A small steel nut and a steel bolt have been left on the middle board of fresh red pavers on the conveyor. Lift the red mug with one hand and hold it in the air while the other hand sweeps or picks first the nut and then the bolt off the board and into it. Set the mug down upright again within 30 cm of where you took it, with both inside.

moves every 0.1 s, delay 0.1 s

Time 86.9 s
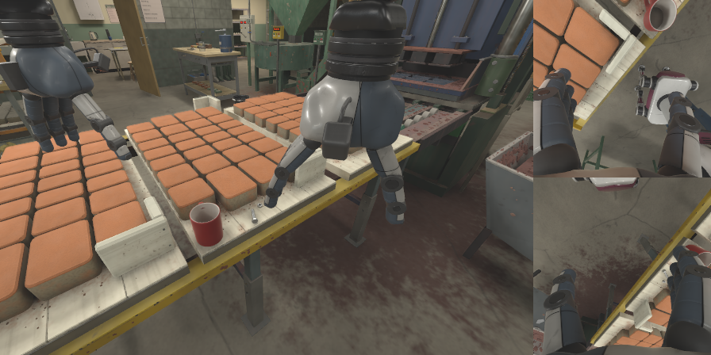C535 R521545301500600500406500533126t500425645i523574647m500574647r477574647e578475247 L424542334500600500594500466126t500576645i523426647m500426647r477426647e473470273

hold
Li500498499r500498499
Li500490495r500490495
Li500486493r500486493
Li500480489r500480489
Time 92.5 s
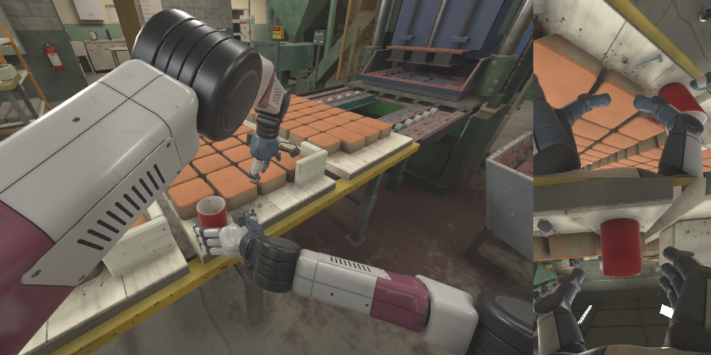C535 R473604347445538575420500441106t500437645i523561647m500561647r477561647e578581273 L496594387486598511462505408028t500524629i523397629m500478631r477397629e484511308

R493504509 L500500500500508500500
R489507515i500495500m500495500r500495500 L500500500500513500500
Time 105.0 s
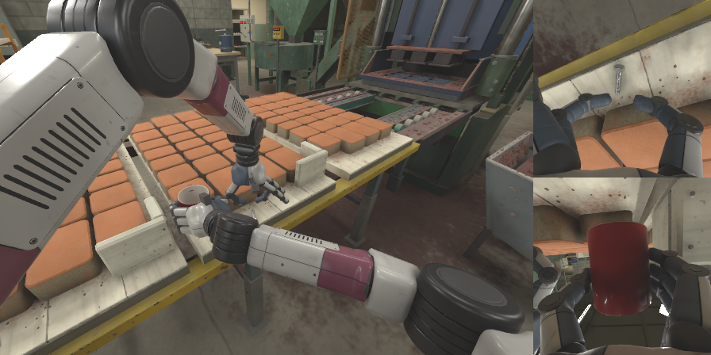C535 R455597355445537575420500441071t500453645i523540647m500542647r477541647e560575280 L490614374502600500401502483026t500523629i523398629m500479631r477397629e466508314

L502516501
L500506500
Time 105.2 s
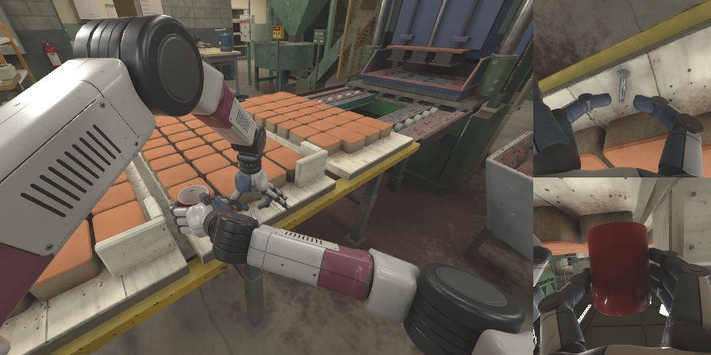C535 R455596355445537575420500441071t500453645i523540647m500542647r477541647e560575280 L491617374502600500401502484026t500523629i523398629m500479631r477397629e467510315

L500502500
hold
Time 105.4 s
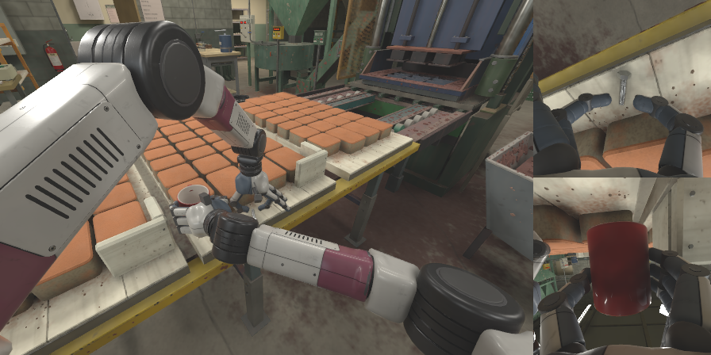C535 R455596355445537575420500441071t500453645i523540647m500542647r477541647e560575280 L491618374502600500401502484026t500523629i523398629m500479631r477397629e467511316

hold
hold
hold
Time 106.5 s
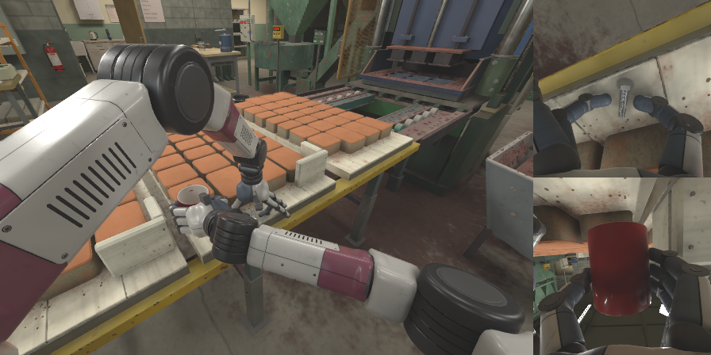C535 R455596355445537575420500441071t500453645i523540647m500542647r477541647e560575280 L491625374501600500401502483026t500523629i523398629m500479631r477397629e469516317

Lt500496500m500504500
Lt500495500m500505500
L500501500m500505500
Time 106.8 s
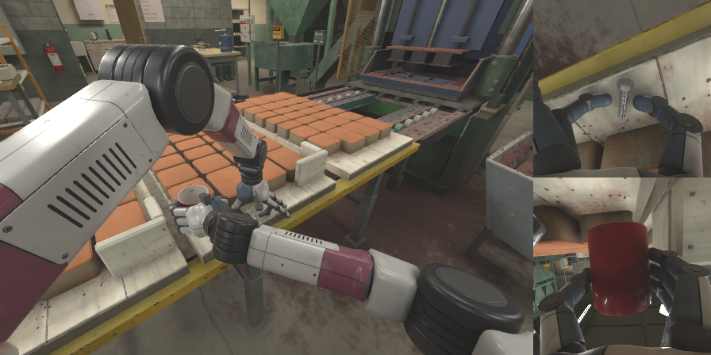C535 R455596355445537575420500441071t500453645i523540647m500542647r477541647e560575280 L491625374501600500401501483022t500521629i523398629m500482631r477397629e469516317

Lm500505500
Lt500497500m500505500
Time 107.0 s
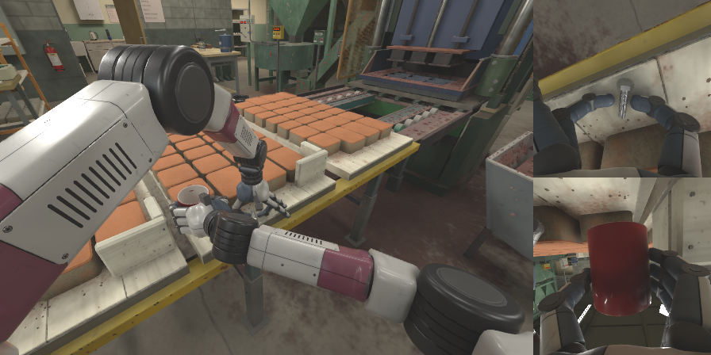C535 R455596355445537575420500441071t500453645i523540647m500542647r477541647e560575280 L491625374501600500401501483017t500519629i523398629m500484630r477397629e469516317

Lm500505500
Lt500497500m500505500
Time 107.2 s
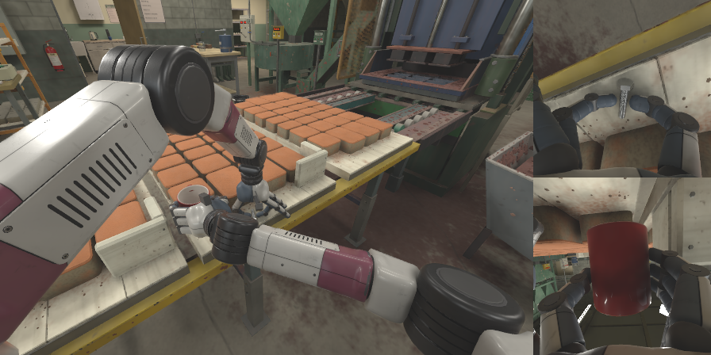C535 R455596355445537575420500441071t500453645i523540647m500542647r477541647e560575280 L491625374501600500401501483013t500518628i523398629m500487630r477397629e469516317

Lt500496500m500505500
Lm500505500
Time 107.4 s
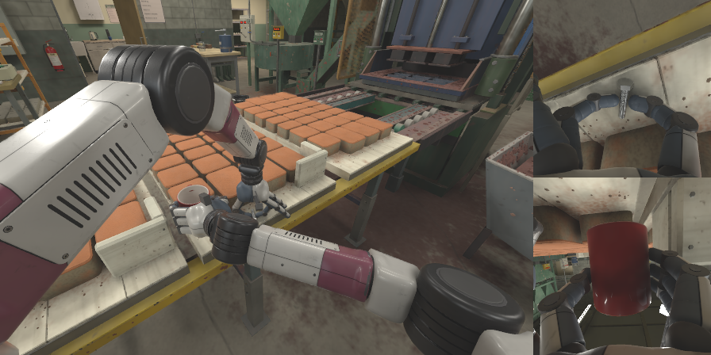C535 R455596355445537575420500441071t500453645i523540647m500542647r477541647e560575280 L491625374501600500401501483009t500516628i523398629m500490630r477397629e469516317

Lt500496500m500505500
Lt500500499i500500501m500502499r500501501
Lt500498498i500503503m500504497r500504503
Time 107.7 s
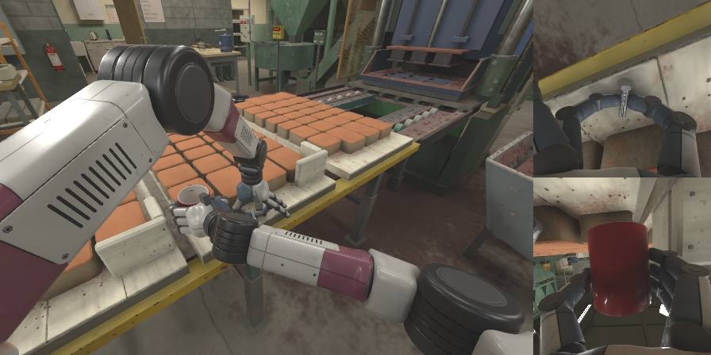C535 R455596355445537575420500441071t500453645i523540647m500542647r477541647e560575280 L491625375501600500401502483006t500515629i523398629m500491631r477397629e469516317

Lt500496497i500506505m500507495r500506505
Lt500496498i500506505r500506505
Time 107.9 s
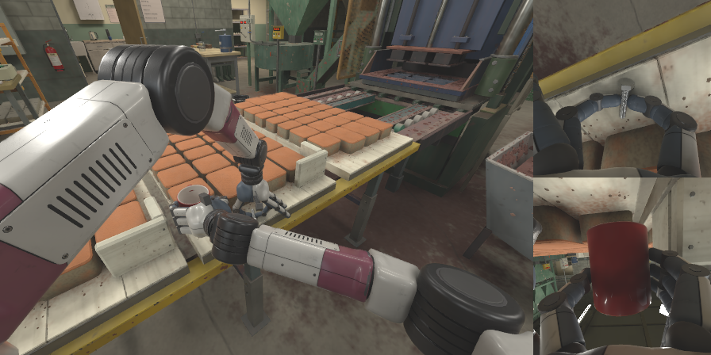C535 R455596355445537575420500441071t500453645i523540647m500542647r477541647e560575280 L491625374502600500401502483006t500515628i523398629m500491630r477398630e469516317

Lt500495498i500506505m500507496r500506505
Li500506505r500506505
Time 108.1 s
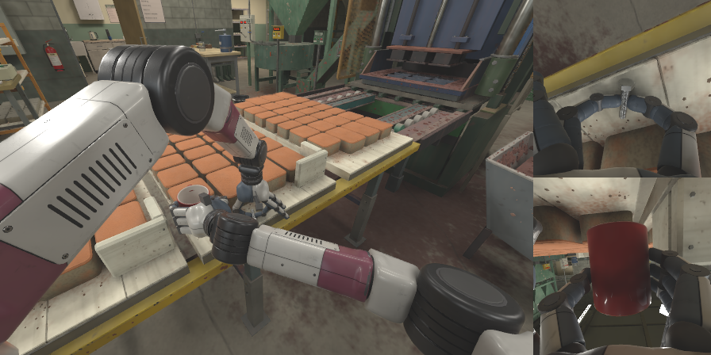C535 R455596355445537575420500441071t500453645i523540647m500542647r477541647e560575280 L491625374502600500401502483005t500515628i523403633m500492630r477401632e469516317

Li500507505m500507497r500506505
Li500507505r500506505
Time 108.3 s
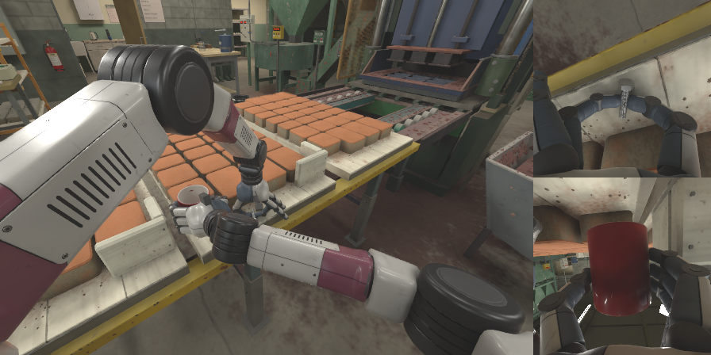C535 R455596355445537575420500441071t500453645i523540647m500542647r477541647e560575280 L491625374502600500401502483005t500514628i523405635m500492630r477402633e469516317

Li500507504
Li500507504m500508496r500507505
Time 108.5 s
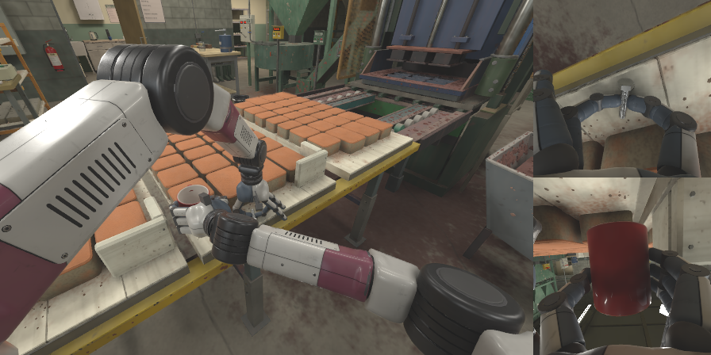C535 R455596355445537575420500441071t500453645i523540647m500542647r477541647e560575280 L491625374502600500401502483005t500514628i523410639m500492630r477402633e469516317

L499499499r500509506
L499495499i500506503r500508506
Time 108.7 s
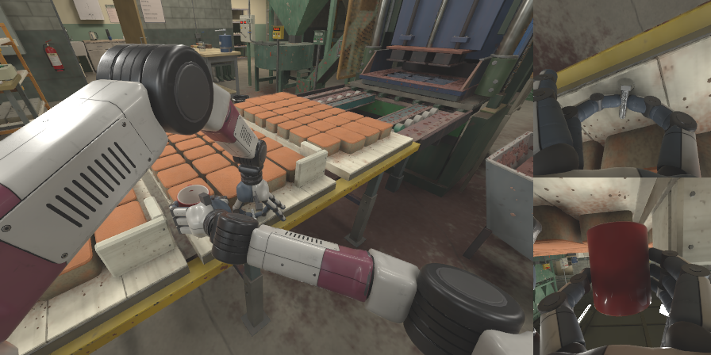C535 R455596355445537575420500441071t500453645i523540647m500542647r477541647e560575280 L491625374502600501401502483005t500514628i523414641m500492630r477403634e469515317

L499490500
L500484500i500505502r500507504
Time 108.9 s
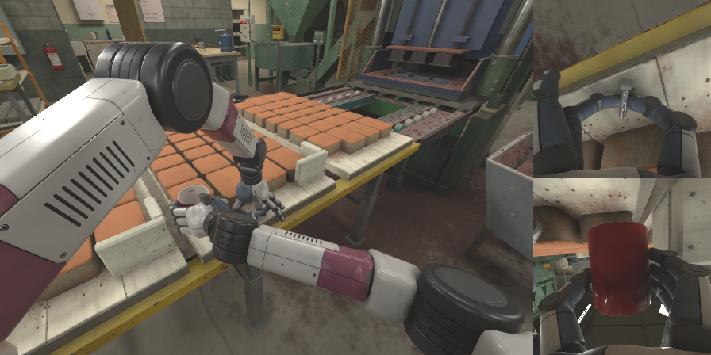C535 R455596355445537575420500441071t500453645i523540647m500542647r477541647e560575280 L491624374502600500401502483005t500514628i523417643m500492630r477407637e468514316

L498475499
L493465496i500503501r500503502
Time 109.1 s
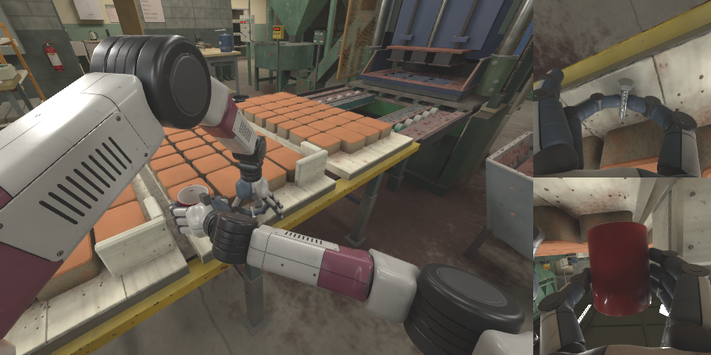C535 R455596355445537575420500441071t500453645i523540647m500542647r477541647e560575279 L491620374502600500401502483005t500514628i523420644m500492630r477411640e468511315

L486458493r500506503
L480455490
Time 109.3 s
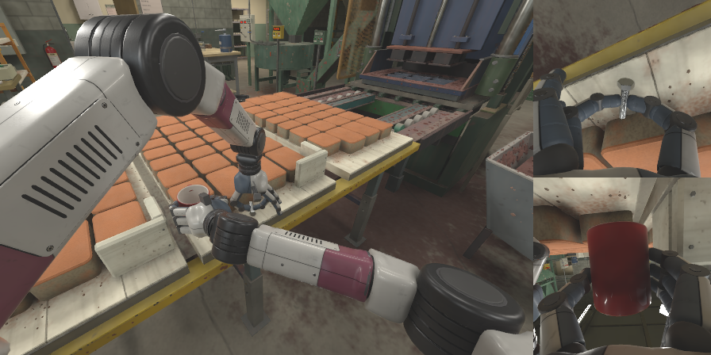C535 R455596355445537575420500441071t500453645i523540647m500542647r477541647e560575280 L489612373502600500401502483005t500514628i523422645m500492630r477412640e466503312

L477455489r500504502
L476456488r500504502
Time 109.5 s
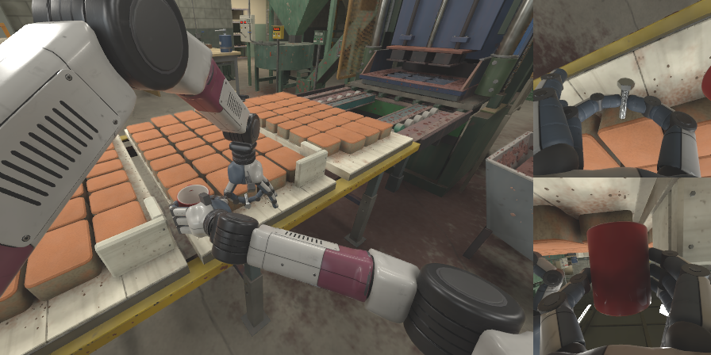C535 R455596355445537575420500441071t500453645i523540647m500542647r477541647e560575280 L484603371502600501401502483005t500514628i523422645m500492630r477418643e462495309

L474458487
L471461486
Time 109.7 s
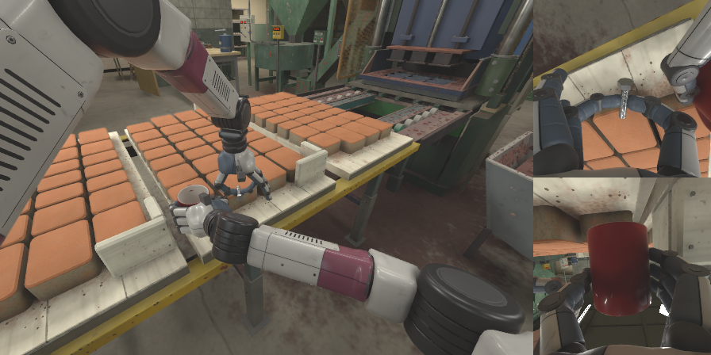C535 R455596355445537575420500441071t500453645i523540647m500542647r477541647e560575280 L481596369502600501401502483005t500514628i523422645m500492630r477418643e459492307

L466468483
L460479480e477476479
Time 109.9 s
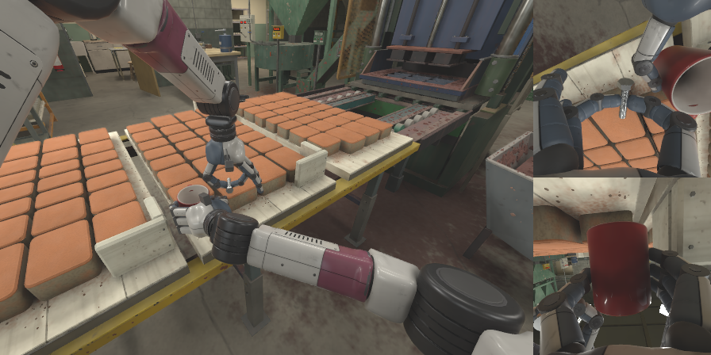C535 R455596355445537575420500441071t500453645i523540647m500542647r477541647e560575280 L473586365502600501401502483005t500514628i523422645m500492630r477420644e452482300

L460491480
L464500482
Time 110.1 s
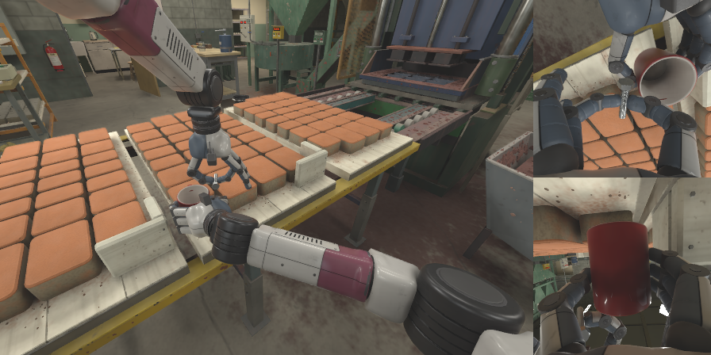C535 R455596355445537575420500441071t500453645i523540647m500542647r477541647e560575280 L464582361502600501401502483005t500514628i523422645m500492630r477420645e447478296

L474507487
L485510492
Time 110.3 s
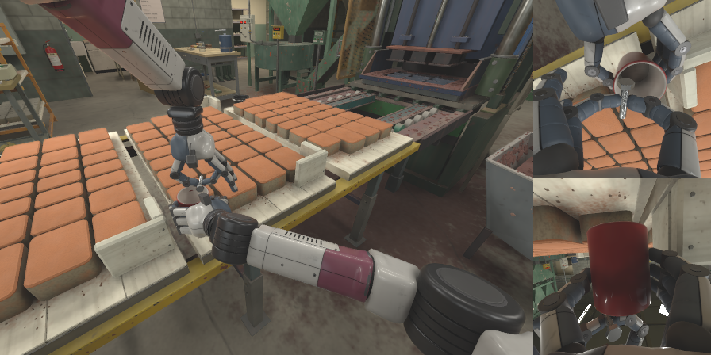C535 R455596355445537575420500441071t500453645i523540647m500542647r477541647e560575280 L457582357502600501401502483005t500514628i523422645m500492630r477420645e443477294

L494509497
L498505499
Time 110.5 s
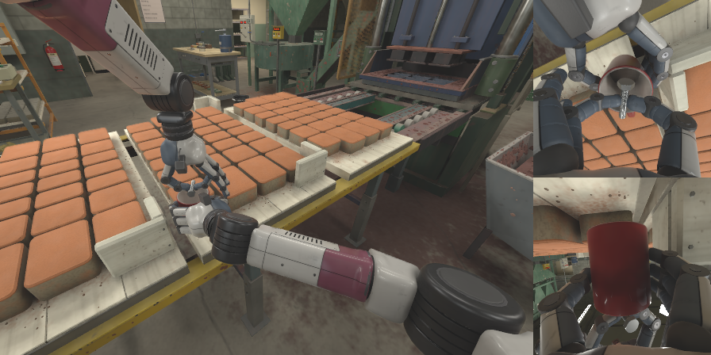C535 R454596355445537575420500441071t500453645i523540647m500542647r477541647e560575280 L455585356502600500401502483005t500514628i523422645m500492630r477420645e442477295

hold
hold
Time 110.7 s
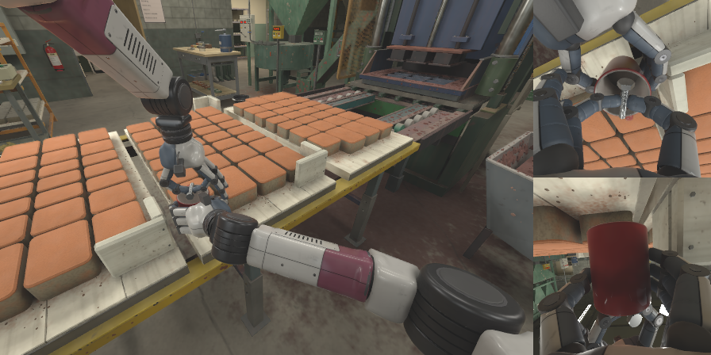C535 R454596355445537575420500441071t500453645i523540647m500542647r477541647e560575279 L454585356502600500401502483005t500514628i523422645m500492630r477420645e442477295

hold
Lt500497499m500506497r500501500
Lt500499500m500502499
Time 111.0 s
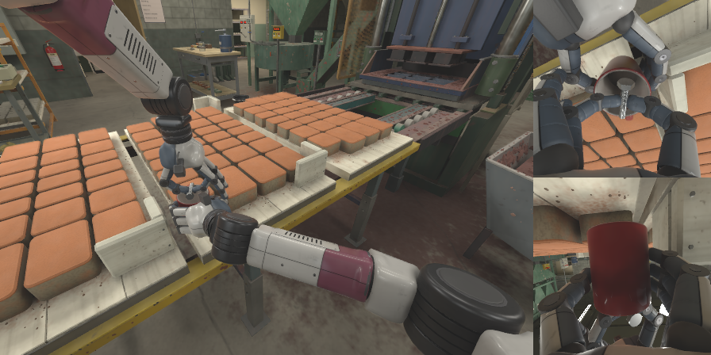C535 R454596355445537575420500441071t500453645i523540647m500542647r477541647e560575280 L454585356502600500401502483005t500514628i523422645m500492630r477420645e442477295

Lt500501500m500499500r500499500
Lt500502500m500498500r500499500
